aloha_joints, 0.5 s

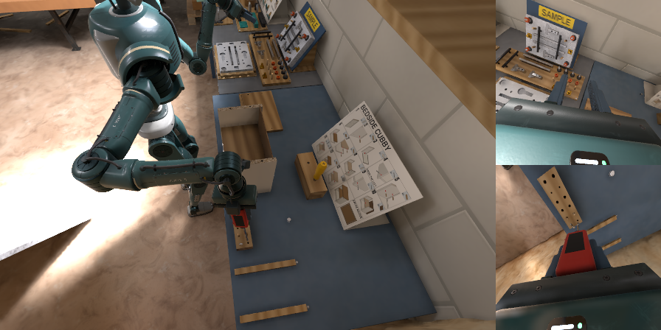R joints 97 126 -92 109 77 -88 -81, 175 -641 1068, 5 -20 -98, 89 -43 14, 42. L joints 33 -11 -4 128 -12 -106 -4, 517 187 1185, 82 0 -57, 0 -100 -1, 40. Torso joints 494. Base. Camera 110 -866 1712, 19 50 -85, 94 -34 1
[0.580, -0.184, -0.062, 2.242, -0.203, -1.858, -0.077, 0.36, 1.687, 2.204, -1.606, 1.899, 1.351, -1.535, -1.422, 0.38, 0.494, 0.000, 0.000, 0.000]

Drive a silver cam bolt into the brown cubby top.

[0.580, -0.184, -0.061, 2.242, -0.202, -1.858, -0.078, 0.36, 1.672, 2.114, -1.494, 1.856, 1.400, -1.648, -1.395, 0.18, 0.494, 0.000, 0.000, 0.000]
